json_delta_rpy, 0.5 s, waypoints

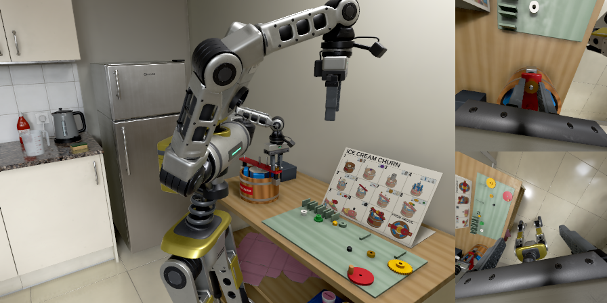R 391 -101 575, 0 0 -100, 0 -100 0, 110. L 118 510 186, 0 0 -100, -65 -76 0, 25. Base. Camera 442 -870 712, -36 88 -30, 93 37 -2

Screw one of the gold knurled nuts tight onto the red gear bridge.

{"right": {"position": {"x": 0.3, "y": 0.2, "z": 0.0}}, "left": {"position": {"x": 1.5, "y": -0.3, "z": -0.1}, "rotation": {"roll": 0.0, "pitch": 0.0, "yaw": -57.2}, "grip": 0.18}}
